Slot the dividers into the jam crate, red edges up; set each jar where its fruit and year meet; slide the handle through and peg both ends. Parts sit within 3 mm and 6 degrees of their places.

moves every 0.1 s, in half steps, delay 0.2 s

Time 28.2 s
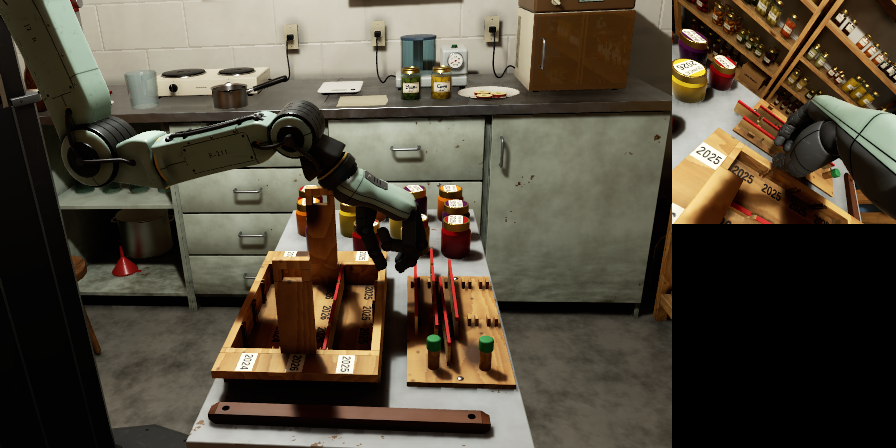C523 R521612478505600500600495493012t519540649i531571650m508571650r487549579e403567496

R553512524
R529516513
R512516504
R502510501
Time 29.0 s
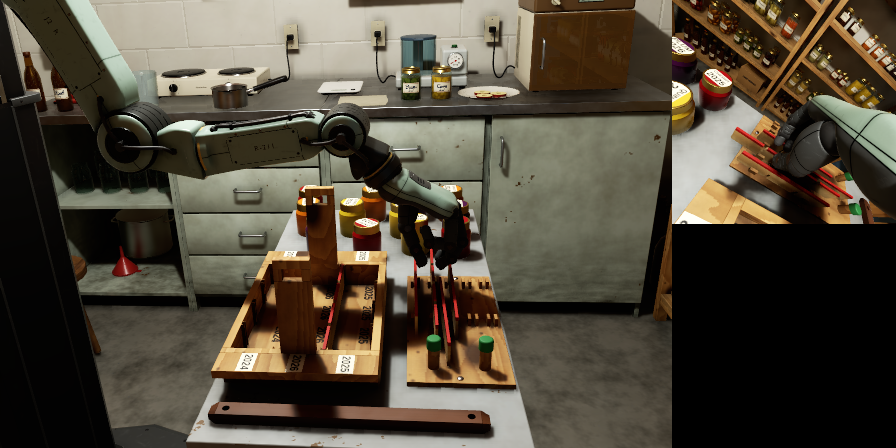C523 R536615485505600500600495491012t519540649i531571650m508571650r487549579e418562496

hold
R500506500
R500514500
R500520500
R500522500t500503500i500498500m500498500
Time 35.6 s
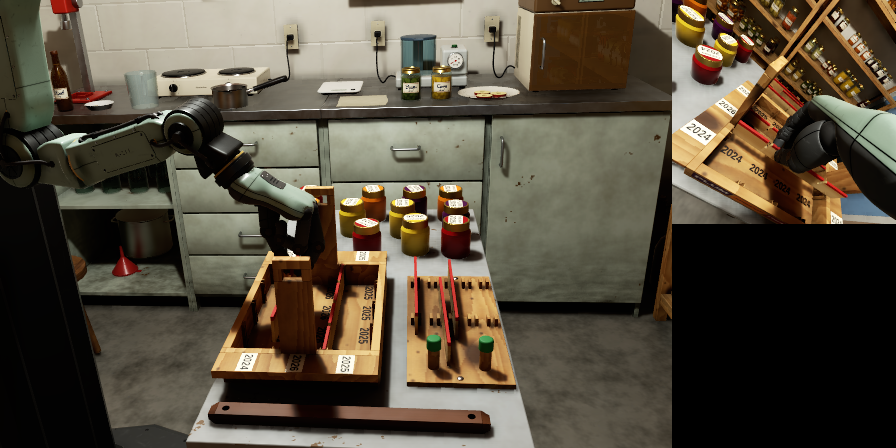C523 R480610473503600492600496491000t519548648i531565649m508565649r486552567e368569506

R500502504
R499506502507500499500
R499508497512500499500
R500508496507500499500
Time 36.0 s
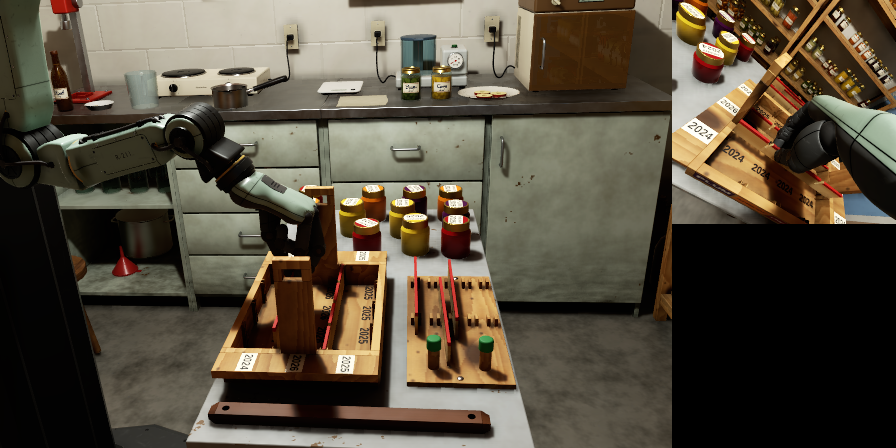C523 R480612473503600492600496491000t519548648i531565649m508565649r486552567e368569506

R501508498
hold
hold
hold
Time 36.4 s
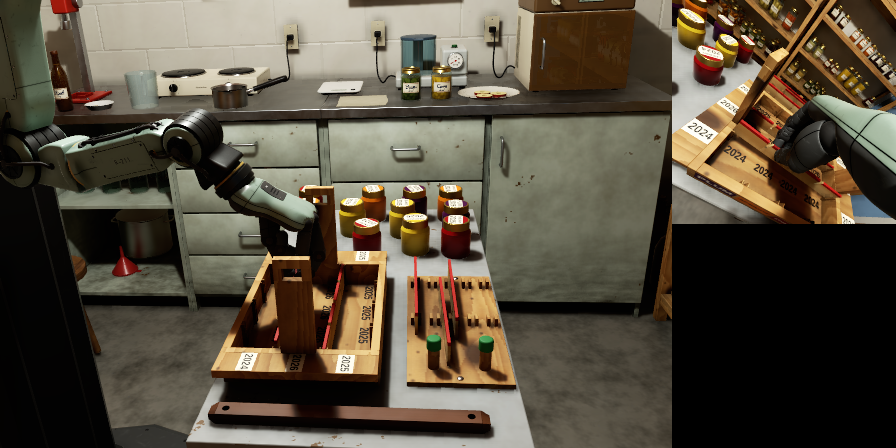C523 R480614473504600497600496491000t519548648i531565649m508565649r486552567e369569506

R500500500
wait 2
R500492500
R500484500t503523491m499489494
R500474500
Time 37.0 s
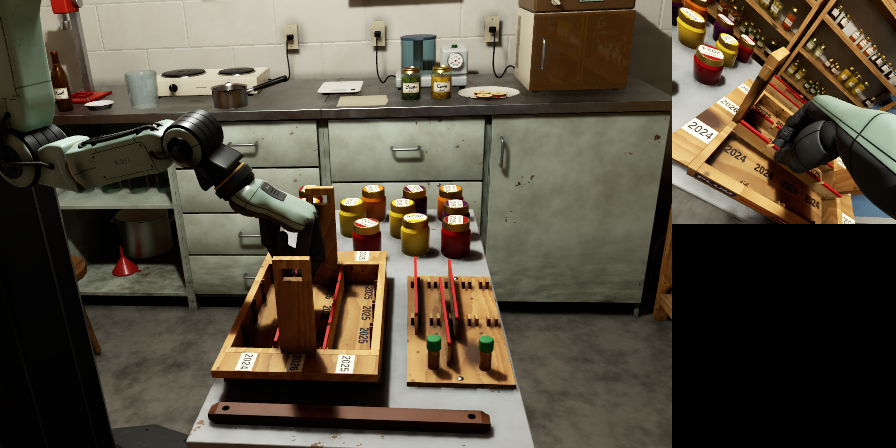C523 R480614473504600497600496491000t519548648i531565649m508565649r486552567e369569506

R500468500497500501500
R501476503490500502500
R500490504486502501500
R500498504484502500500
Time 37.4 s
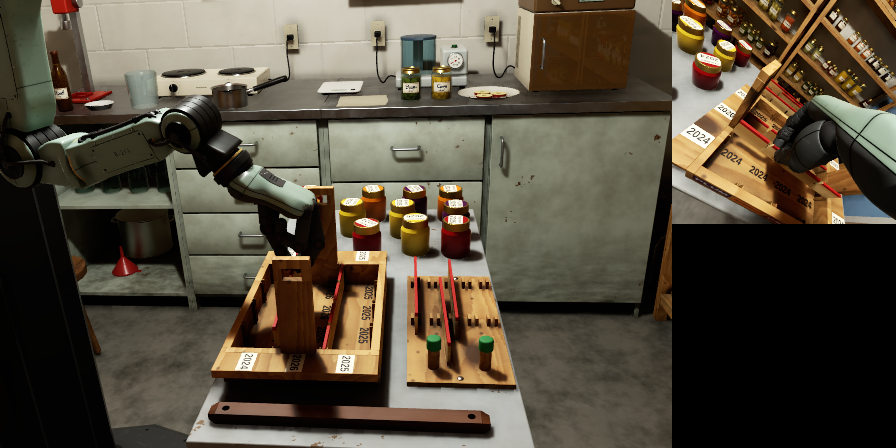C523 R480608473504600495600496491000t519548648i531565649m508565649r486552567e370569506

R500502504487500500500
R501502503493500501500
hold
hold
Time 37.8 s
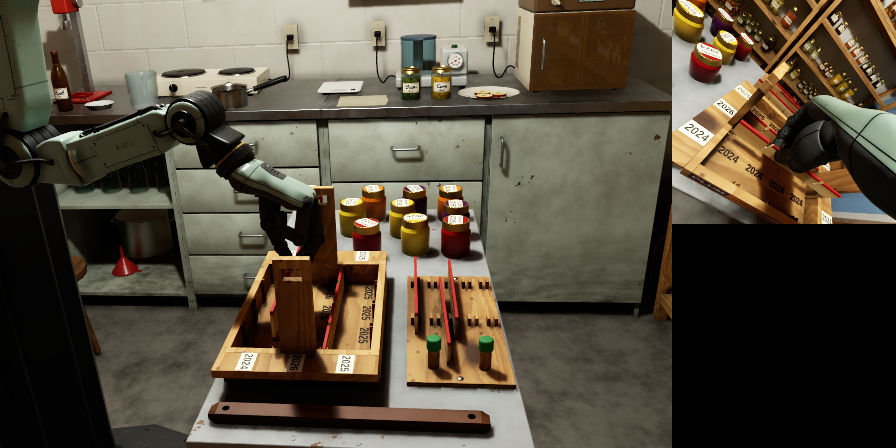C523 R480607473503599485599495491000t519548648i531565649m508565649r486552567e367569506

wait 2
R500500500
R501502498
R501506498500498500500
R500510500
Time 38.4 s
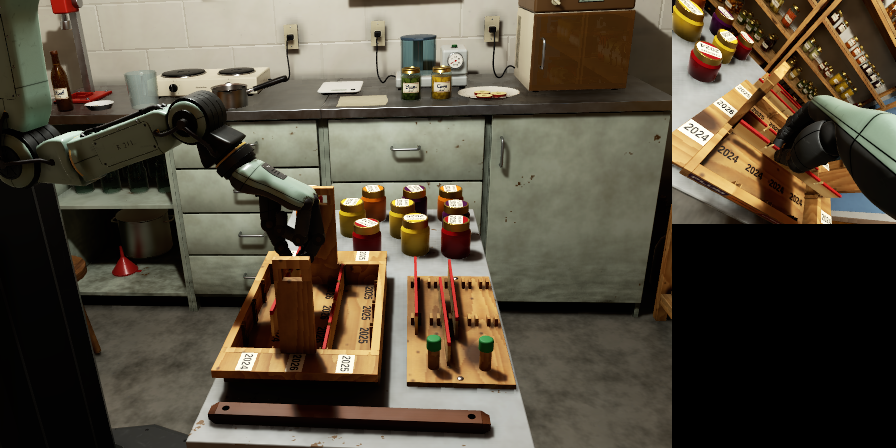C523 R480608473503599484599496490000t519548648i531565649m508565649r486552567e367569506

R500510500
R500510500
R500510500
R499510502
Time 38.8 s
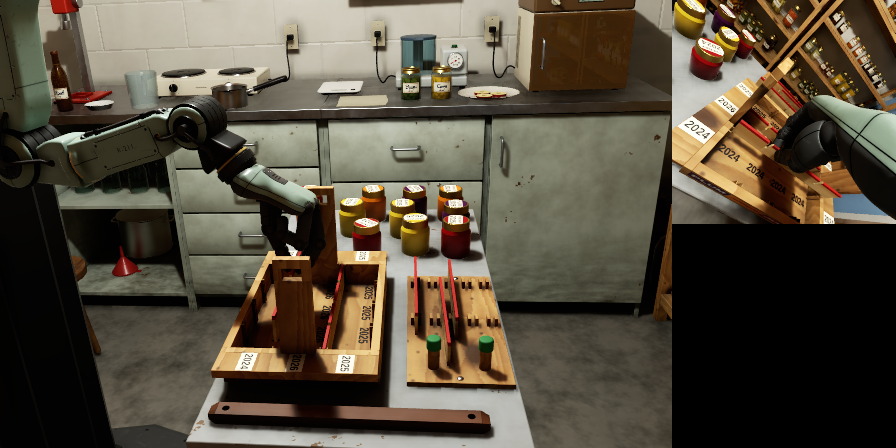C523 R480610473503599484600496491000t519548648i531565649m508565649r486552567e367569506

R500506504
R500504504502500501500
R500506500507500499500
R500508496510500498500
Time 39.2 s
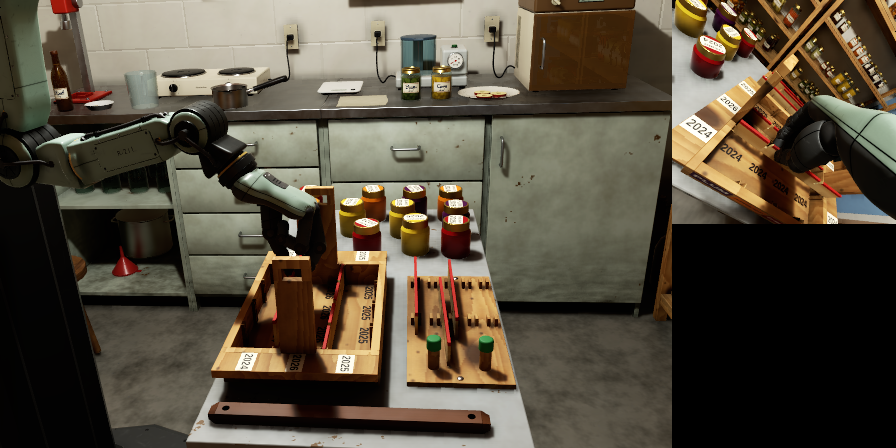C523 R480611474503599485600496491000t519548648i531565649m508565649r486552567e367569506

R500508496
R501506498
R500504500
hold
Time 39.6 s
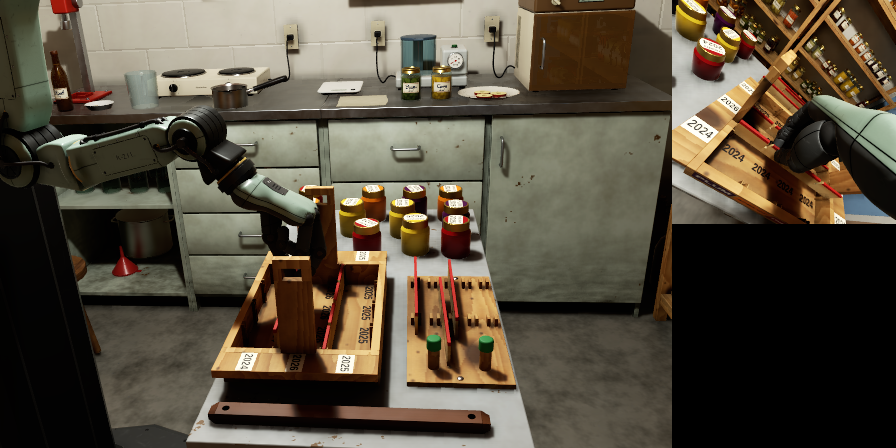C523 R480613473503599489600496491000t520548648i531565649m508565649r486552567e368569506

hold
hold
hold
R500508500
R499516497
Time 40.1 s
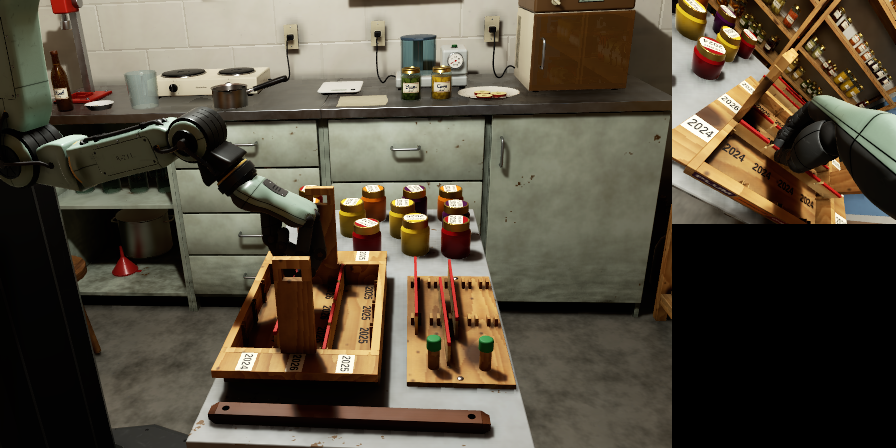C523 R480614473503599489600496491000t520548648i531565649m508565649r486552567e367569506

R499522497503502499500
R499526497
R499524497
R500516500t502517494i498491497m499491496
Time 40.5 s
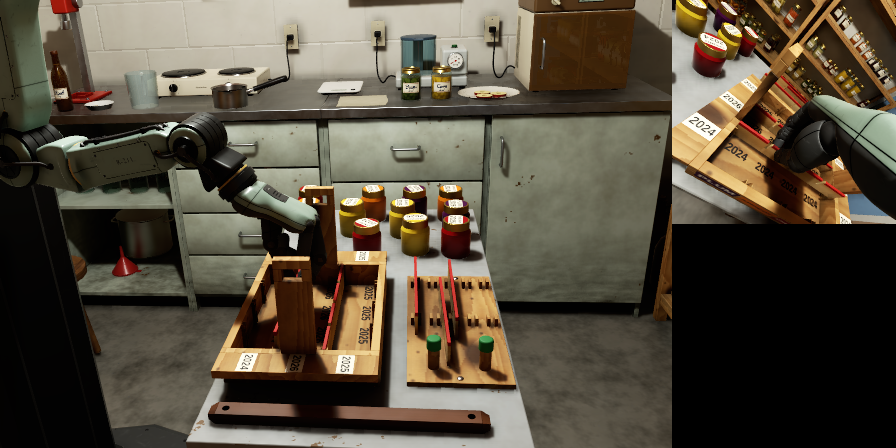C523 R480617473503599490599496491000t519548648i531565649m508565649r486552567e367569506

Rt501506498i499497499m500497499
R500502500t500499500i500501500m500501500
hold
Ri500501500m500501500
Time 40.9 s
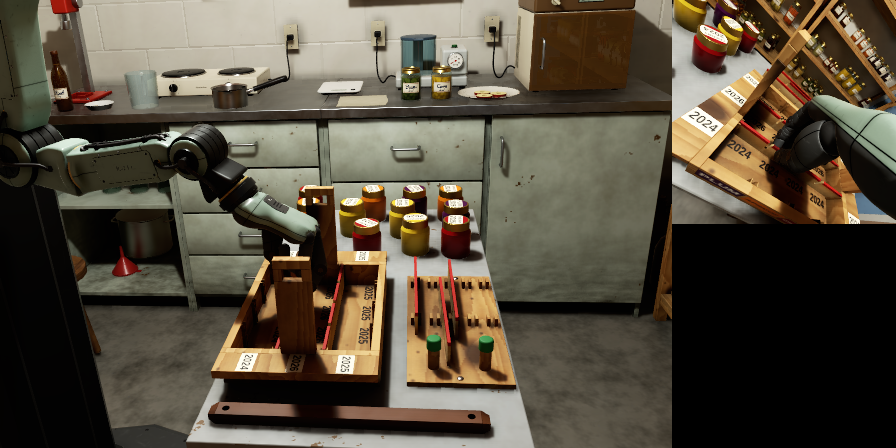C523 R480620473504599490599496490000t519547648i531565650m509565649r486552567e367569506

Rt500500499i500501500m500501500
Rt500498500i500503500m500503500
Rt500494500i500505500m500506500r500499503
Rm500505500r500499506
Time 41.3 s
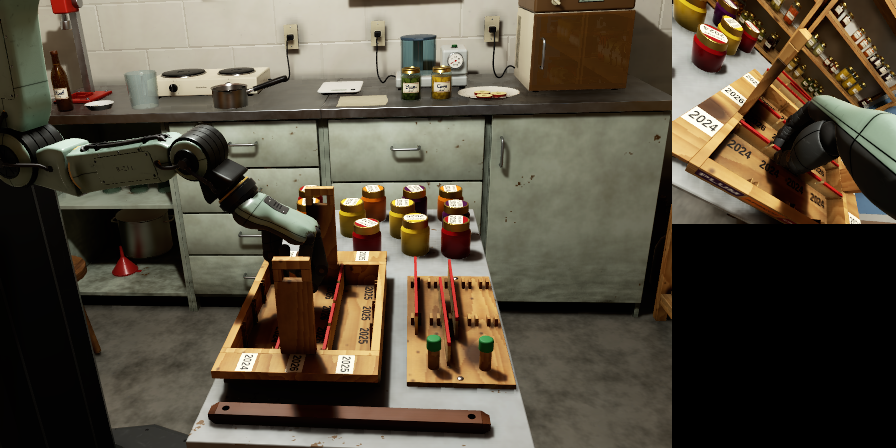C523 R480620473503599490599496490003t519545648i531567650m509567649r486552567e367569506

Rr500499506
Rt500499500r500499507
Rr500499506
Rr500498505
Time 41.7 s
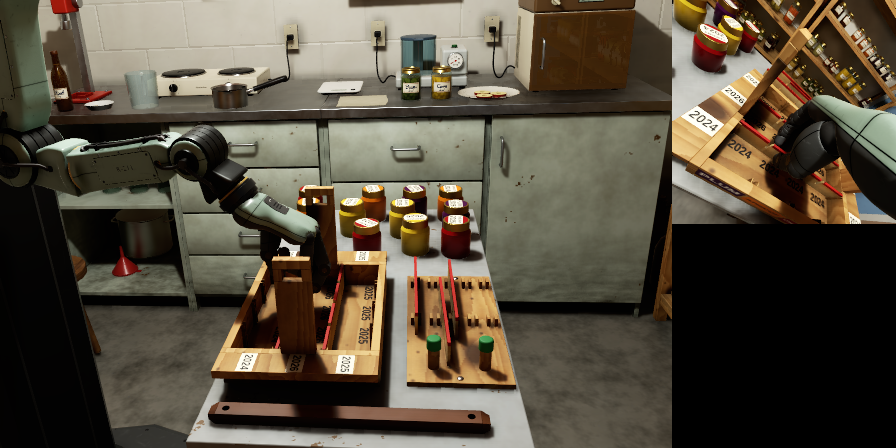C523 R480620473503599490599496490014t519540648i531572650m509573649r487550573e367569506

hold
hold
R500490500
R502478501
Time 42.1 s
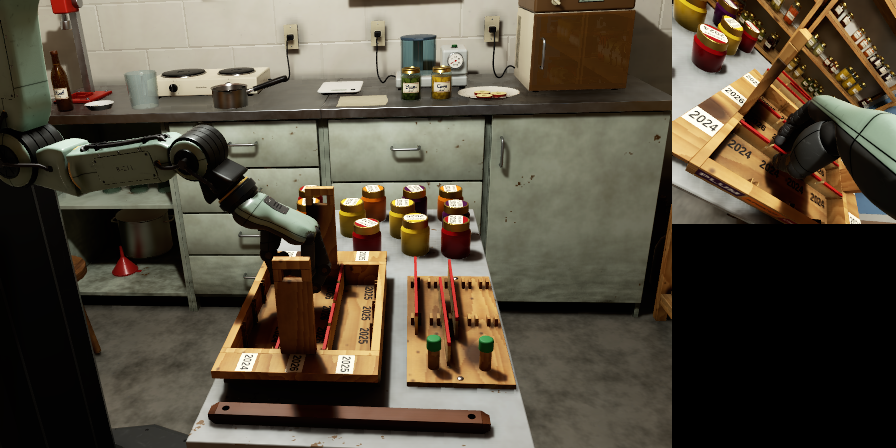C523 R480620473503599490599496490014t519540648i531572650m509573649r487548579e367569506

R513466500
R530462500503500499500
R555474502505500498500
R577490505505498498500
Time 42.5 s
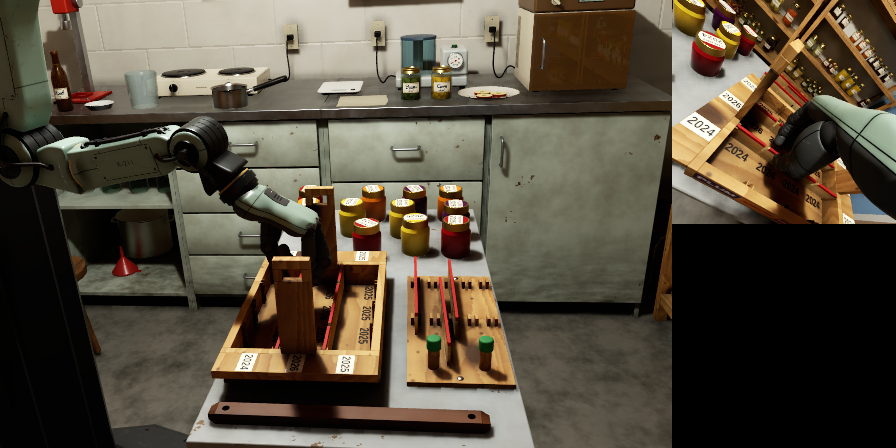C523 R481616473504599490599496490014t519540648i531572650m509573649r487548579e368569506

R588498504504498497500
R593500504504500497500
R593500504505500496500
R591498503505500496500
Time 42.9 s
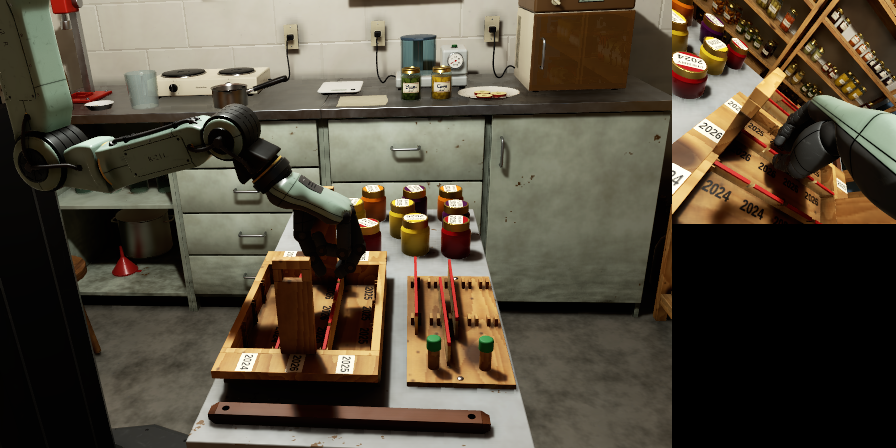C523 R497613474505600494599495491014t519540648i531572650m509573649r487548579e382570501

R586498505505500496500
R577500505505498496500
R560508503
R542514502502500496500
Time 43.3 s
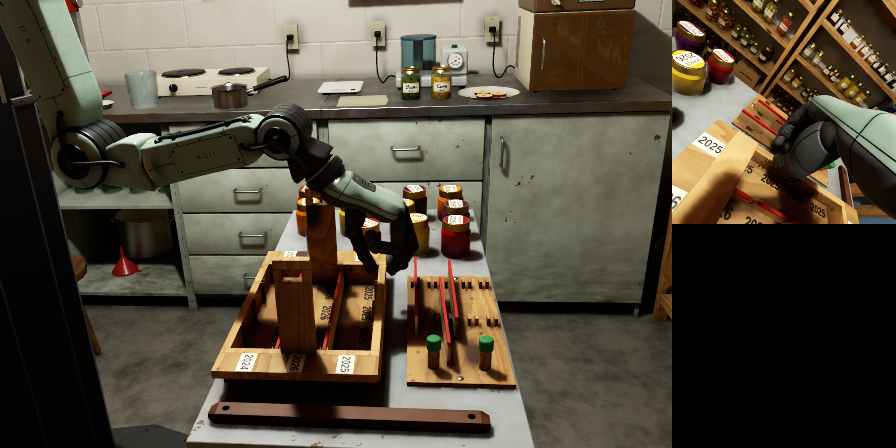C523 R519612475507600498599493491014t519540648i531572650m509573649r487548579e404566496

R522516501
R509514500
R500510500
hold
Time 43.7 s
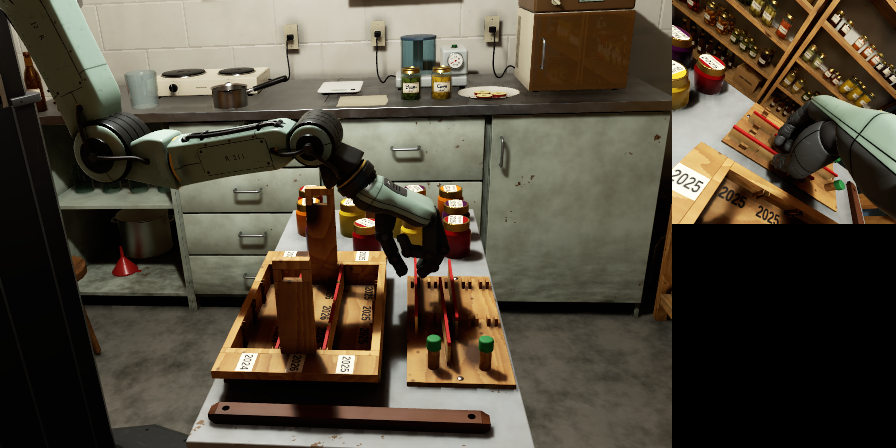C523 R527615476508600499599492491014t519540648i531572650m509573649r487548579e409565495

hold
hold
hold
R501506503
R500514504
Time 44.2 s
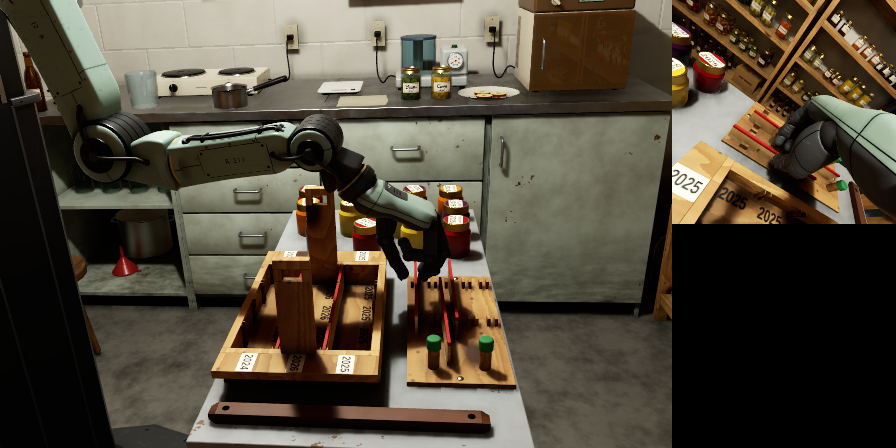C523 R527616476509600499599491491014t519540648i531572650m509573649r487548579e409565495

R498520504
R499522502t500501500i500499500m500499500
R500518500t500504500i500496500m500496500
R500512500t500504500
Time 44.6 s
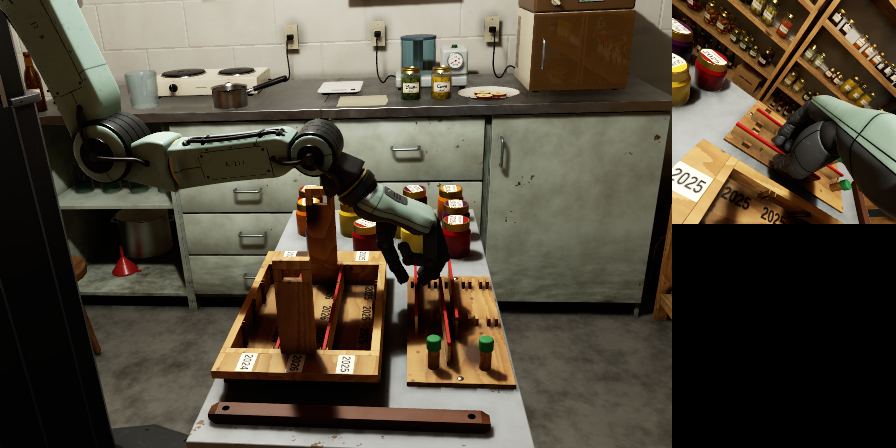C523 R527619476508600499599492491014t519540648i531572650m509573649r487548579e408565495

R502506501t500504500i500495500m500496500
Rt500504500i500495500m500496500
R503500499t500504500i500495500m500496500
R503500499t500504500i500499500m500496500
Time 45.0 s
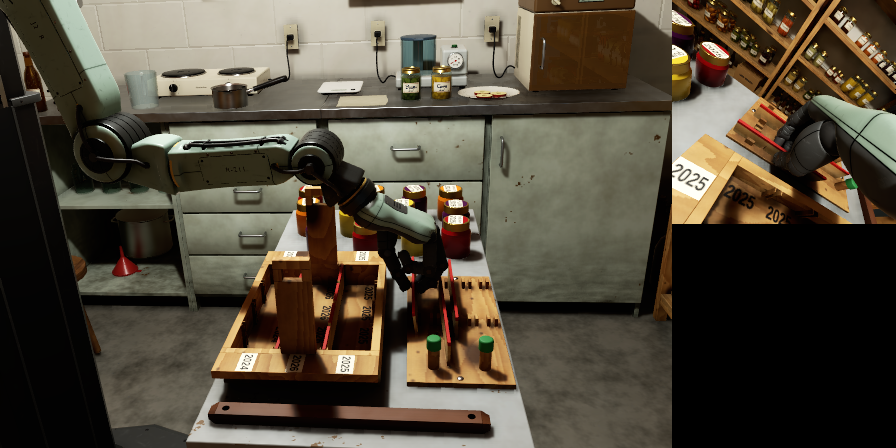C523 R528622477509600499599491491005t519544649i531567650m509568649r487548579e409565495

R503502499t500499500m499495501
R500500500t501509497i498494498m499497498r500500499
R500490500t502519493i498490496m499493496r500500497
R500478500t503527489i497487495m499491493r500500496
